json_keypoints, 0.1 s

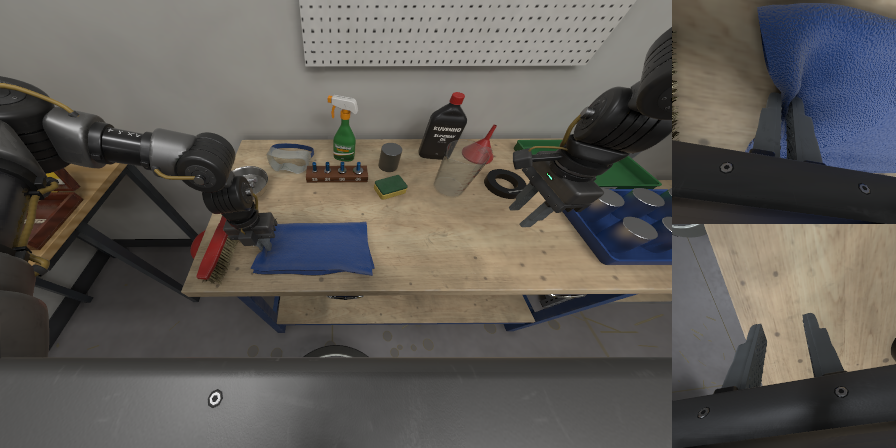R 418 -401 1083, 0 0 -100, 100 5 0, 35. L 435 196 917, 0 -10 -100, -1 -100 10, 7. Base. Head 0 54. Camera 122 -1 1460, 58 0 -81, 0 -100 0
{"right": {"points": [418.3, -400.1, 1202.6, 390.9, -401.9, 1082.6, 445.7, -399.2, 1082.6]}, "left": {"points": [434.7, 207.8, 1036.4, 434.7, 182.5, 918.3, 434.9, 209.6, 915.7]}, "base": [0.0, 0.0, 0.000], "head": [-0.001, 0.951]}

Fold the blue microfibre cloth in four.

{"right": {"points": [419.4, -399.0, 1202.7, 391.6, -401.1, 1082.7, 447.1, -398.3, 1082.7]}, "left": {"points": [435.1, 208.9, 1032.9, 434.8, 188.0, 914.3, 434.9, 207.9, 912.5]}, "head": [0.002, 0.951]}
